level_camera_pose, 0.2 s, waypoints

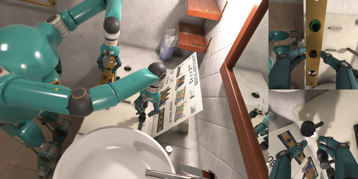R 134 667 580, -3 100 1, -85 -3 52, 31, tips 0 -25 146, 12 23 147, -12 23 147. L -56 607 793, -2 100 0, 98 2 -17, 33, tips 0 25 145, 12 -25 147, -12 -25 146. Base. Camera 773, 8 68 73, 99 -12 0
R533667395497600501415497552031t500500500i500500500m500500500 L486652448498600500598502483033t500500500i500500500m500500500 B500500500

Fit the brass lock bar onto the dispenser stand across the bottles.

R533667395497600501415497553031t500501499 L487654448498600500598502481019t500468485i500527490m500525491
